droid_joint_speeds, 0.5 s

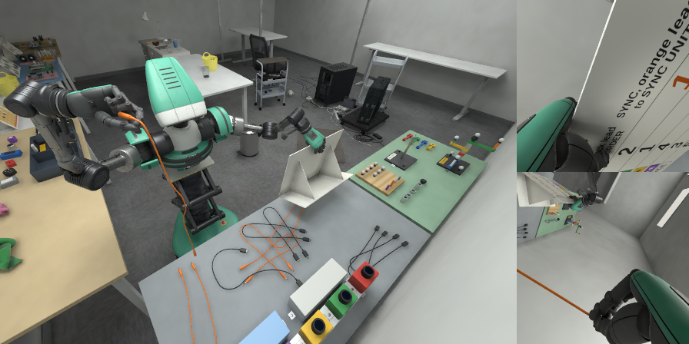R joints 121 41 -33 65 -74 83 84, 530 -232 1493, 93 31 -18, -31 95 0, 0, tips 14 43 123, 24 47 125, 6 50 124, -10 43 56, -22 41 51. L joints 60 61 -12 101 40 -103 -10, 517 500 1094, -6 51 -86, -100 2 8, 0, tips 6 -36 123, 21 -48 124, 4 -49 124, -13 -48 122, -27 -47 109. Torso joints 213. Base. Camera 1029 -274 1748, -58 46 -68, 61 80 2

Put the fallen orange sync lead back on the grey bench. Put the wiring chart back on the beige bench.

[0.00, 0.00, 0.00, 0.00, 0.00, 0.00, 0.00, 1.00, 0.000, 0.000, 0.000, 0.000, 0.000, 0.000, 0.000, 0.000, 0.000, 0.000, 0.000, 0.000, 0.000, 0.000, 0.000, 0.00, 0.00, 0.00, 0.00, 0.00, 0.00, 0.00, 1.00, 0.000, 0.000, 0.000, 0.000, 0.000, 0.000, 0.001, -0.001, 0.000, 0.001, -0.002, 0.001, 0.000, 0.000, 0.000, 0.000, 0.046, -0.005, 0.000]
